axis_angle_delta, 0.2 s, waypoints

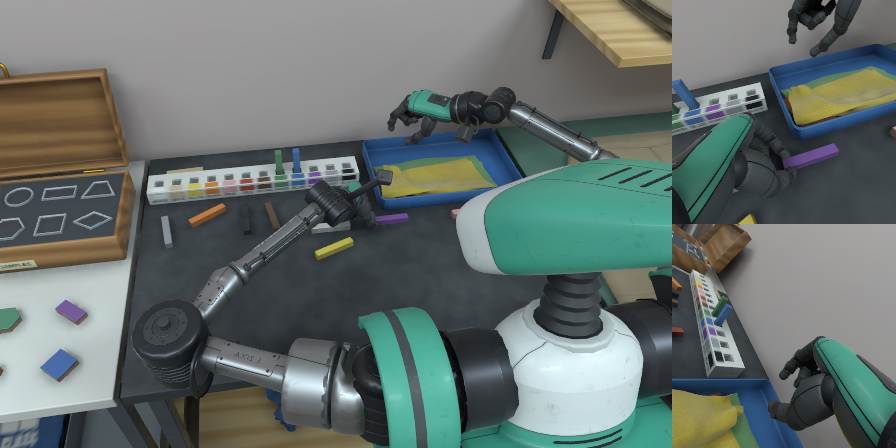R 724 29 904, 31 36 -88, 56 68 48, 17, tips 15 24 124, 15 69 126, 6 43 74, -10 40 66, -21 39 59. L 563 125 816, 1 -50 -87, -100 0 -1, 2, tips 15 -36 124, 16 -60 125, 7 -45 64, -10 -42 58, -22 -41 52. Base. Camera -183 343 1593, 69 -13 -72, -18 -98 1

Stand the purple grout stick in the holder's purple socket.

right thumb: 0.1 0.1 -0.1; index: 0.0 0.0 0.0; middle: 0.0 0.0 0.0; ring: 0.1 0.0 0.0; little: 0.0 0.0 0.0
left position: 0.0 0.0 0.1; gripper: 0.0; thumb: 0.1 -0.7 -0.2; index: 0.1 0.6 -0.2; middle: 0.0 0.0 0.0; ring: 0.0 0.0 0.0; little: 0.0 0.0 0.0
base: 0.0 0.0 0.0
